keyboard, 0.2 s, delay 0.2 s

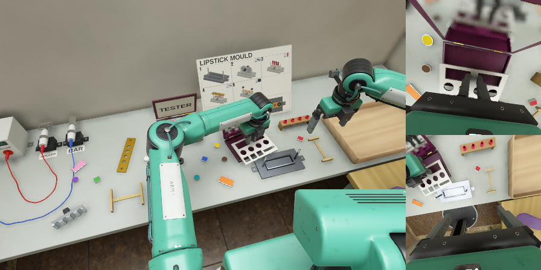R 408 645 529, 0 100 0, 97 0 25, 110. L 195 840 613, 0 100 0, 89 0 47, 16. Base. Camera 886, 0 80 61, 100 0 0

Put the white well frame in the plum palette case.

L> x4
